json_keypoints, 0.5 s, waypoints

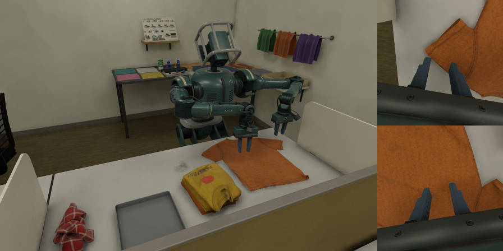R 423 -34 79, 13 -4 -99, -24 -97 1, 34. L 348 267 69, -2 0 -100, -11 -99 0, 34. Base. Camera 1182 -672 706, -81 36 -46, 41 91 0
{"right": {"points": [407.2, -29.3, 198.0, 429.8, -8.1, 79.0, 416.7, -60.2, 79.3]}, "left": {"points": [350.1, 266.7, 189.0, 345.0, 240.0, 69.0, 351.2, 293.9, 69.1]}, "base": [0.0, 0.0, 0.000]}

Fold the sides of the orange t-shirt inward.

{"right": {"points": [407.2, -29.3, 197.6, 429.8, -8.1, 78.6, 416.6, -60.2, 79.0]}, "left": {"points": [360.0, 253.8, 189.4, 353.9, 227.4, 69.4, 361.9, 281.1, 69.4]}, "base": [-0.9, 0.0, 0.028]}
